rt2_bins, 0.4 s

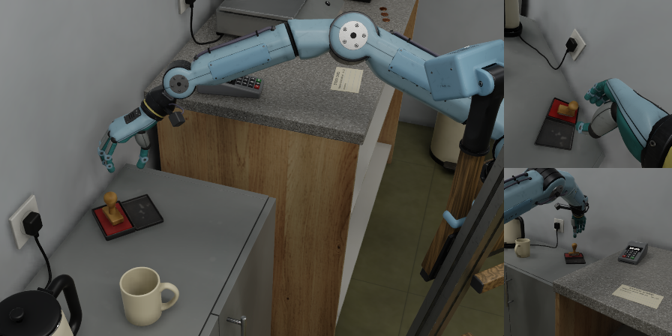R 662 687 161, 1 14 -99, 13 98 14, 50, tips 15 14 124, 21 79 125, 4 80 125, -12 80 122, -28 82 109. Camera -557 971 1103, 71 -35 -61, -44 -90 1

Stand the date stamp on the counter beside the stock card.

0 128 144 103 132 127 123 122 128 128 128 128 128 128 128 128 128 128 128 128 128 128 128
